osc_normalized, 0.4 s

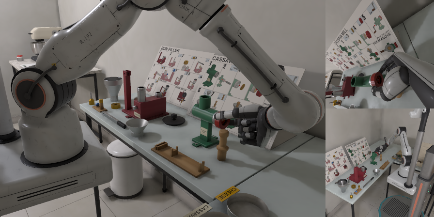R 572 -112 114, -31 91 -29, 85 12 -51, 32, tips 22 30 176, 22 103 178, 9 64 89, -14 61 80, -31 60 72. Base. Camera 14 -672 435, 47 81 -35, 87 -50 0

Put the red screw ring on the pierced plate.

[0.005, 0.006, -0.006, -0.056, 0.425, 0.004, 0.75, 0.000, 0.000, 0.000, 0.000, 0.000, 0.000, 0.000, 0.000, 0.000, 0.000, 0.000, 0.000, 0.000, 0.000, 0.000, 0.000, 0.000, 0.000]
